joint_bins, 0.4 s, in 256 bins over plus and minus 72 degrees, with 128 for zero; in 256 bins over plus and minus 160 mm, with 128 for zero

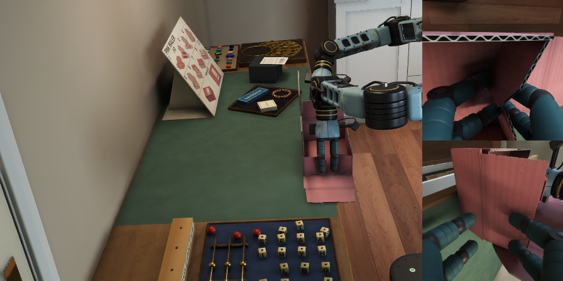R joints 24 71 -32 115 120 -50 -67, 452 -162 897, 22 84 -50, 0 51 86, 35, tips 18 -26 131, 19 25 131, -19 27 131, -19 -26 131. L joints 91 17 -102 92 84 -95 -16, 447 75 820, 3 32 -95, 3 95 32, 0, tips 17 6 131, 19 -8 131, -19 3 124, -19 15 133. Torso joints 606. Base. Camera 585 1425 1640, 12 -88 -46, -99 -7 -11

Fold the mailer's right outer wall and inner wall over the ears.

152 117 112 141 71 116 180 82 128 128 128 128 128 128 128 126 128 128 128 128 128 128 128 128 128 128 128 0 128 128 128 128 128 128 128 128 128 128 128 128 128 128 128 128
